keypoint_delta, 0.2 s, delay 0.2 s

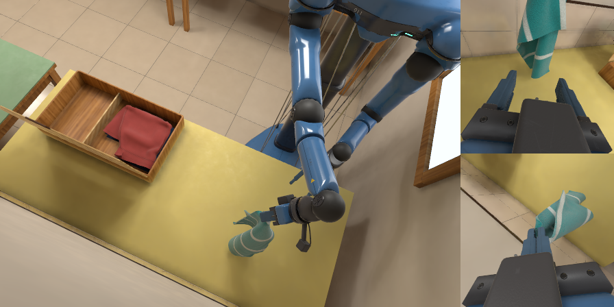R 184 847 158, -48 87 5, 85 45 28, 5. L 376 1089 312, -72 34 -61, -65 0 76, 70. Base. Camera 1403, 8 92 39, 100 -9 0

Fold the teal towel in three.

R500500500504502501496498499 B500500500
